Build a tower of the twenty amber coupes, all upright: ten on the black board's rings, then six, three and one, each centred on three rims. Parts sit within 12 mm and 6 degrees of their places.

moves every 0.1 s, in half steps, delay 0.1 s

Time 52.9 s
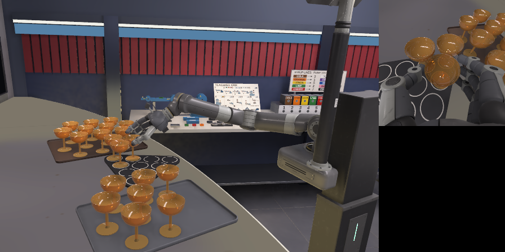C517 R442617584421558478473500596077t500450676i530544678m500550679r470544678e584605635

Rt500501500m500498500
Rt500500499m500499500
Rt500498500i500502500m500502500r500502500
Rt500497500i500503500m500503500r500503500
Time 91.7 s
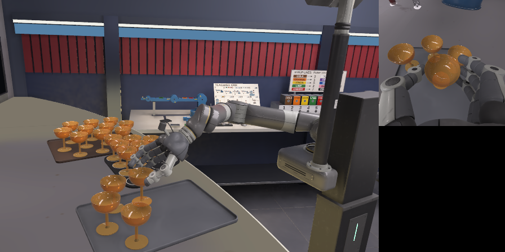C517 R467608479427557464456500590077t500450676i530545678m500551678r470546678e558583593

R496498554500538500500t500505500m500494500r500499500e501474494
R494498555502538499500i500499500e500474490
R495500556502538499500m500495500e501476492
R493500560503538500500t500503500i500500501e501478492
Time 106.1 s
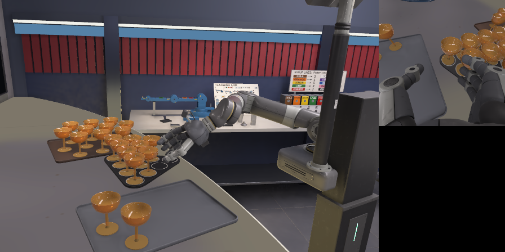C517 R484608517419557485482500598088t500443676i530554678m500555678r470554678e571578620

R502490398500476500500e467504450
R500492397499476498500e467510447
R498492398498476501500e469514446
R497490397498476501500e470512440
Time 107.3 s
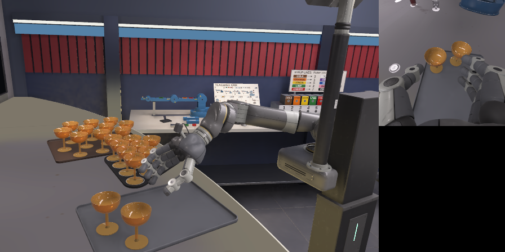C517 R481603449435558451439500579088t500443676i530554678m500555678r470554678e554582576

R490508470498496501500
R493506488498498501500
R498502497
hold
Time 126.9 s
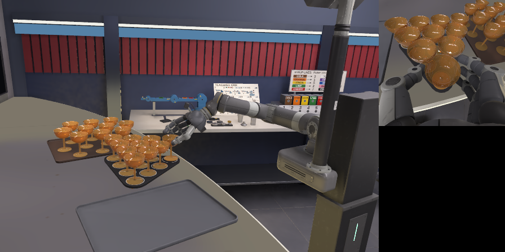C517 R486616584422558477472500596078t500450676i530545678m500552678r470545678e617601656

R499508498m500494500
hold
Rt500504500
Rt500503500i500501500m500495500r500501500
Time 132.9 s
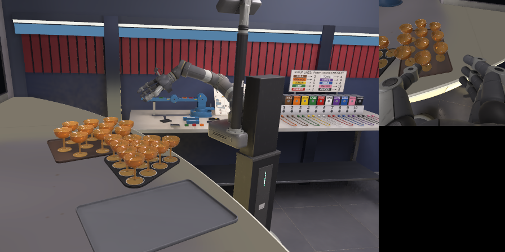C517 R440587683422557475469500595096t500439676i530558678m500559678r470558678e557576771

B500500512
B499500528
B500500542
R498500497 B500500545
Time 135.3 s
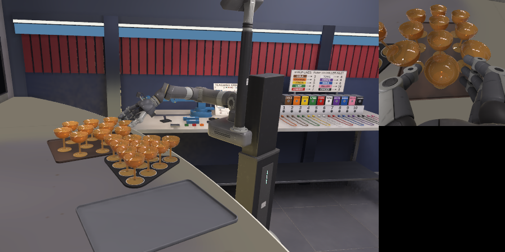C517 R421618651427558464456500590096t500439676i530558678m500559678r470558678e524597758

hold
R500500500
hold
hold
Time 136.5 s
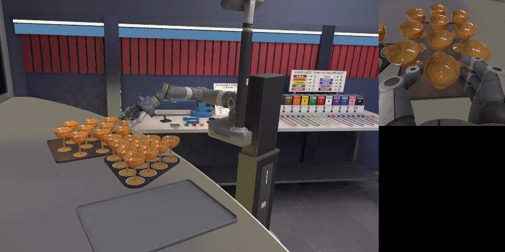C517 R421618651427557464456500590080t500447676i530550678m500551678r470549678e524597758

Rt500502500i500499500m500499500r500499500
Rt500506500i500498500m500497500r500498500
Rt500510499i500496500m500494500r500496500
Rt500512499i500495500m500493500r500495500
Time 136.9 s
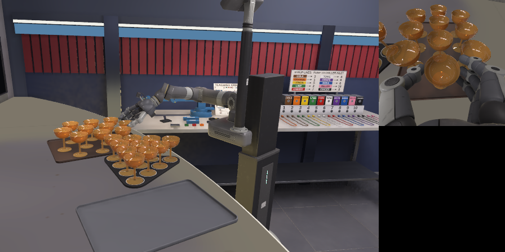C517 R421618651427557464456500590078t500450676i530547678m500551678r470547678e524597758

Rt500512498i500494499m500490499r500494499
Rt500508499m500490499
Rt500505500i500498500m500491500r500498500
Rt500502500i500501500r500501500
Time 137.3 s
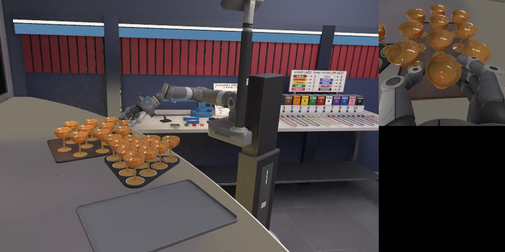C517 R421618651427557464456500590076t500453675i530542677m500553678r470542677e524597758

Ri500502501m500492500
R502496499t500501500r500502500
R502490499i500502500m500494499
R507478500t500501500
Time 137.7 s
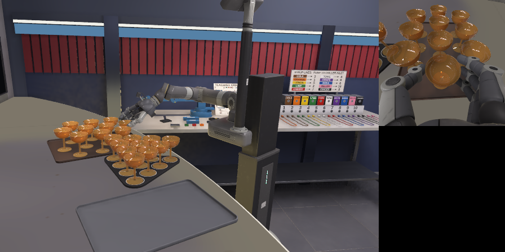C517 R421617651427557464456500590077t500451676i530544678m500552678r470544677e524596758

R518466501
R534452495500498500500i500501500m500495500
R549442485t500502500r500501500e512458506
R559440472500498500500e507454502
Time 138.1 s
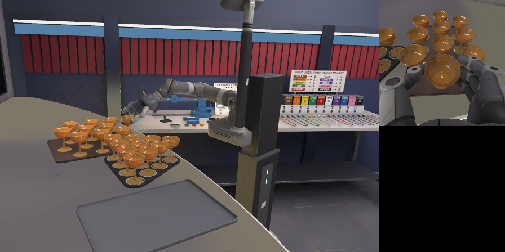C517 R429608650427557463455500589078t500450676i530545678m500551678r470544678e527587760

R563440454500496500500e498440494
R562442440500496500500e485428481
R555450428500494500500e475432471
R547454419500492500500t500503500m500495500e466432458
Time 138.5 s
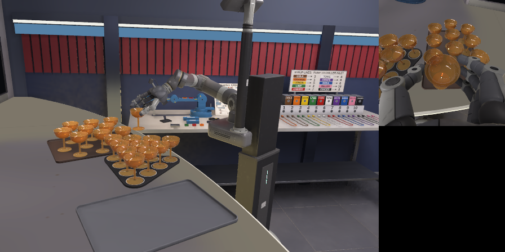C517 R442595637428557461453500588078t500450676i530545678m500551678r470544677e524573756

R543458414500492500500e461436452
R539462410500492500500e457442447
R535464408500490500500e455448441
R530468407500488500500e456456438
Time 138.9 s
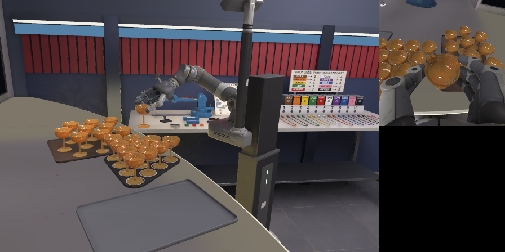C517 R451586617430557457447500585078t500450676i530545678m500551678r470544677e515559744

R528470405500486500500e457462434
R526474402500484500500e456470433
R522478400499484498500e457478430
R516482399497482500500e457488430
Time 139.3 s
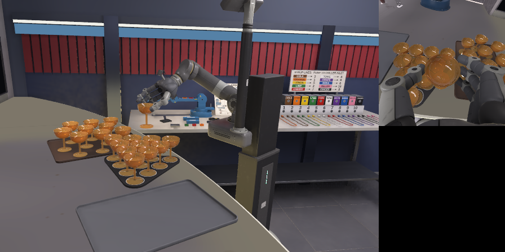C517 R457581595436558450438500579078t500450676i530545678m500551678r470544677e505551728

R514486399498482501500e455498428
R509492400498480501500e456506426
R504498399498480501500e457516427
R496504400498480501500e457524424
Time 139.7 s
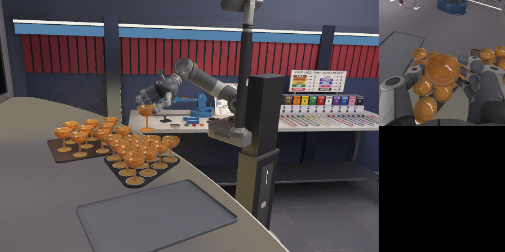C517 R459579572443557441428500569078t500450676i530545678m500551678r470544677e495551711

R494512399500480500500e458532422
R490516407500482500500e463536425
R488520421498486501500
R488520441497490502500
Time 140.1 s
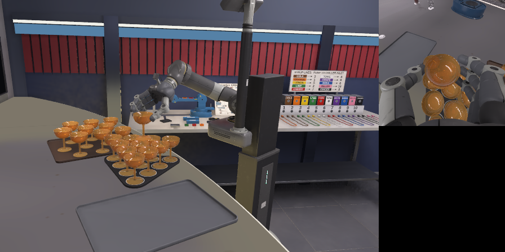C517 R457582551452558434419500559078t500450676i530545678m500551678r470544677e488557694

R489518463498492501500
R491514482
R494506495
hold
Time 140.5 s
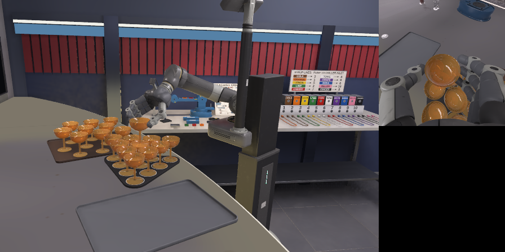C517 R455585545454558432417500556078t500450676i530545678m500551678r470544677e486560690

hold
hold
hold
R493510488e493516488
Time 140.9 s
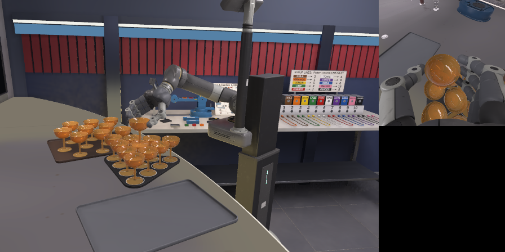C517 R455585545454557432417500556078t500450676i530545678m500551678r470544677e486560690

R487520477
R487524477
R492518486
R498514497497500500500
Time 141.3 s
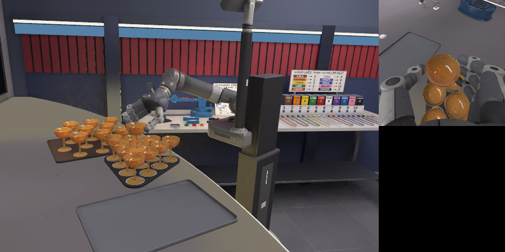C517 R453589541454557432417500556078t500450676i530545678m500551678r470544677e484564686

R500512500
hold
hold
hold
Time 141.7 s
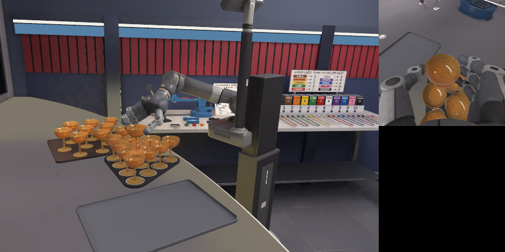C517 R453591541454557432417501556078t500450676i530545678m500551678r470544677e484565686

hold
hold
R500500500501500502500t500502500m500497500
Rt500499500m500499500
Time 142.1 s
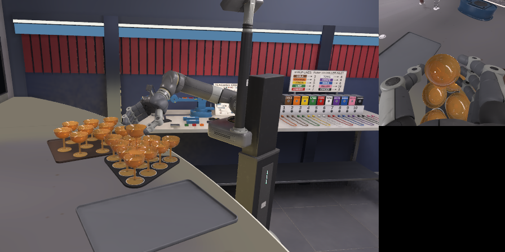C517 R453591541454557432417500556078t500450676i530545678m500551678r470544677e484565686

Rt500498500i500502500m500502500r500502500
Rt500497500i500503500m500503500r500503500
Rt500496500i500505500m500504500r500505500
R500498500t500492500i500511500m500508500r500511500
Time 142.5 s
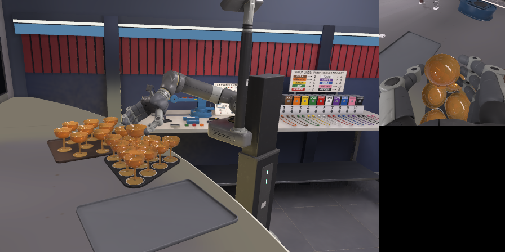C517 R453591541454557432417500556083t500447676i530547678m500553678r470547677e484565686

R504496505502500499500t500492500i500511500r500511500
R507494512m500503500
R512488526e504496525
R517484542i500502500e508494540
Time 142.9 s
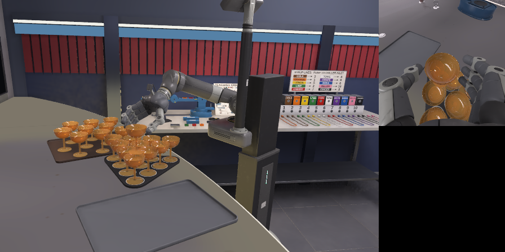C517 R454589544454558432417500556095t500440676i530557678m500559678r470557678e485563689

R516484563500504500500e514488557
R508488580500508500500r500501501e519486571
R498492592500510500500e524488577
R487500598502514499500e528492579
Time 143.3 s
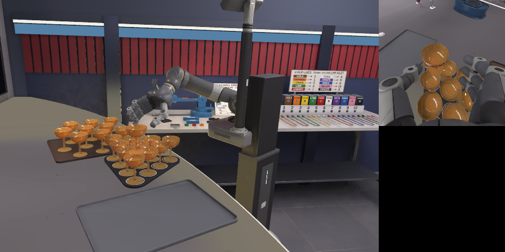C517 R456587561450557435420500560096t500440676i530558678m500559678r470558678e489561704

R478506600502518499500e531494577
R472510599502518499500e531502574
R468510597502518499500e533504573
R466512597500518500500e535504566
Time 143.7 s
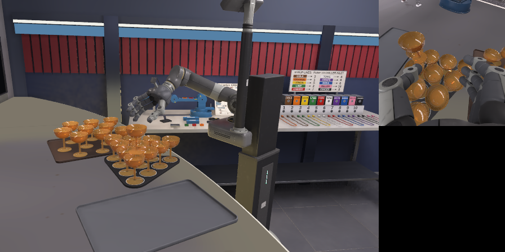C517 R450588583442557442429500570096t500440676i530558678m500559678r470558678e496562721

R462512595500518500500e537508565
R462514595502518499500e536512561
R460514593502516499500e536516558
R459514592500514500500e538522557
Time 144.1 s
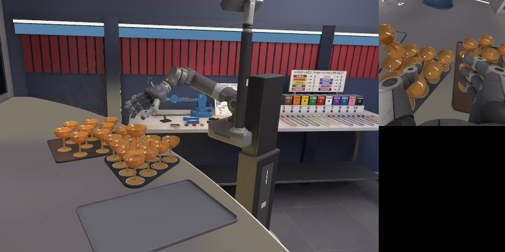C517 R441591604435557450439500579096t500440676i530558678m500559678r470558678e504565735

R458516593500514500500e538526554
R458516593502514499500e538524549
R458514593503512500500e538528547
R459514592501510502500e541532547
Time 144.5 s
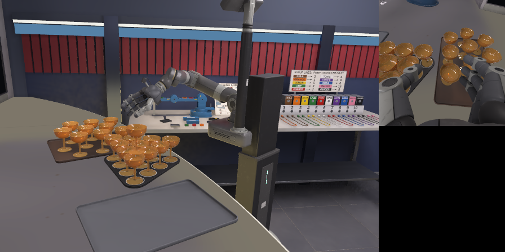C517 R432595625431558456446500584096t500440676i530558678m500559678r470558678e513571747

R458516593500510500500e540534542
R455516592500510500500e538532537
R454516591500508500500e537530532
R456514591500506500500e535534529
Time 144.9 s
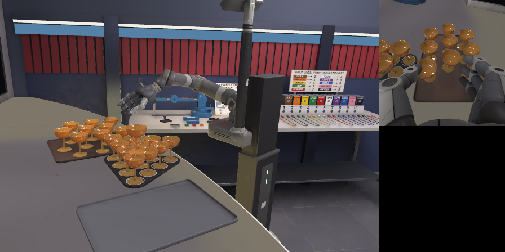C517 R422598645428557461452500588096t500440676i530558678m500559678r470558678e521579755

R456514591500506500500e533534527
R455516590e530534523
R458516577500504500500e522532516
R463516563e510528507
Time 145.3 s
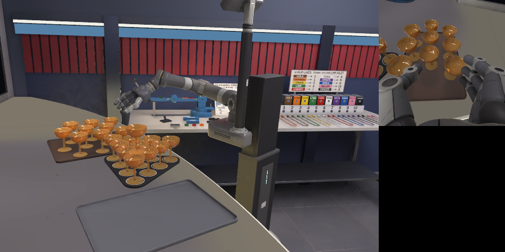C517 R412602665427557463455500589096t500440676i530558678m500559678r470558678e528587760

R470516540e502520506
R477514520e496512501
R488510507e496510498
R497502502
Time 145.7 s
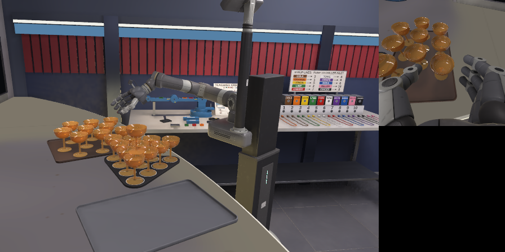C517 R407605671427557463455500589096t500440676i530558678m500559678r470558678e528590760

hold
hold
hold
hold
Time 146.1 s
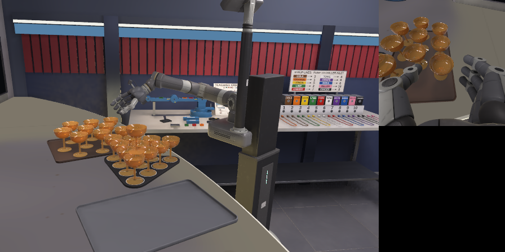C517 R407605671427557464455500589096t500440676i530558678m500559678r470558678e528590761

hold
R483522491
R465546481e470524480
R459556479e469534479
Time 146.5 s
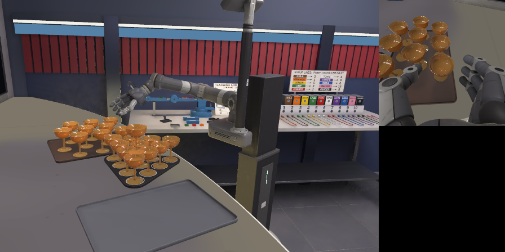C517 R403610669427558463455500589096t500440676i530558678m500559678r470558678e525593759

R464550482e471534479
R476534488500502500500e477522483
R484522492e488512491
Re494506495
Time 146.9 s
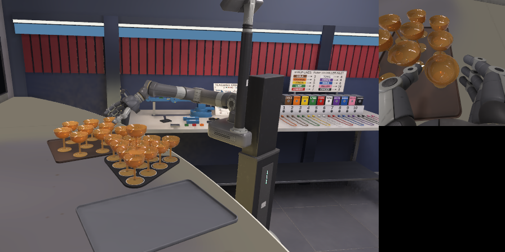C517 R397618666427558464456500590096t500440676i530558678m500559678r470558678e520598755

hold
hold
R500500500
hold
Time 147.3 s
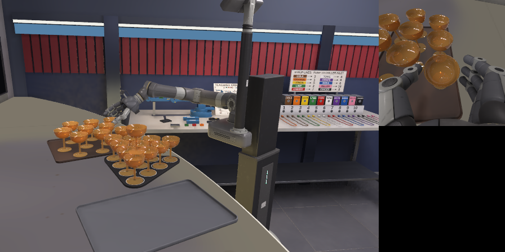C517 R397618666427558464456500590096t500440676i530558678m500559678r470558678e520598755

hold
hold
Rt500508500i500491500m500492500r500492500
Rt500511500i500489500m500489500r500489500
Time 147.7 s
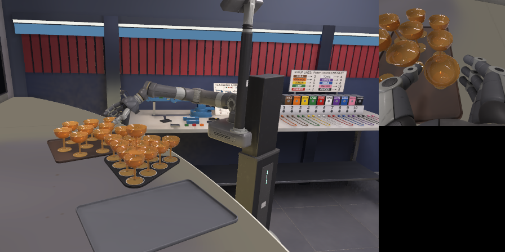C517 R397618666427558464456500590094t500441676i530557678m500557678r470557678e520598755

Rt500501500i500499500m500501500r500501500
Rt500505500i500498500m500499500r500499500
Rt500504500i500497500m500496500r500496500
Rt500504500m500496500r500496500
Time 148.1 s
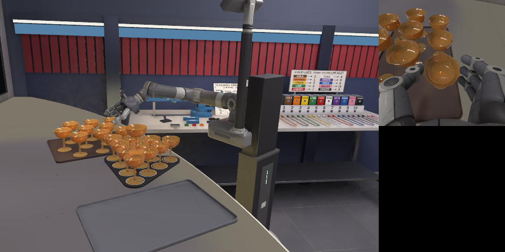C517 R397618666427558464456500590082t500447676i530551678m500553678r470552678e520598755

Rt500503500i500496500m500495500r500495500
Ri500499500m500499499r500500499
Rt500507499i500498500m500497499r500498499
Rt500512499i500496500m500494500r500496500
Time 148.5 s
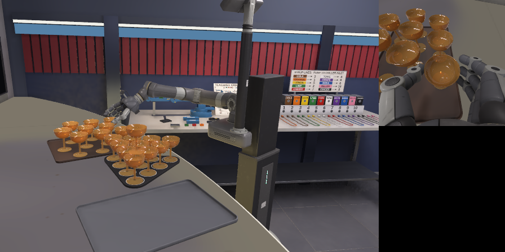C517 R397618666427558464456500590079t500449676i530548678m500551678r470549678e520598755

Rm500493500r500496500
Rt500511499i500494500m500489500r500494500
Rt500507499m500490499
Rt500504500i500498500m500491500r500499500
